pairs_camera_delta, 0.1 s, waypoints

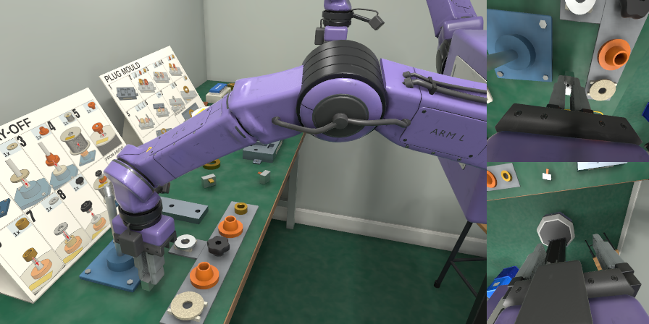R 214 -207 927, 0 88 48, 23 -46 86, 94. L -168 201 691, 0 88 48, 92 18 -34, 15. Base. Camera 553, -1 -88 -48

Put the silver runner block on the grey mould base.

R: position x=+1 y=+0 z=+0 | L: position x=+0 y=-98 z=-54 rotation rx=+0.0 ry=+0.3 rz=+0.0 grip=-15
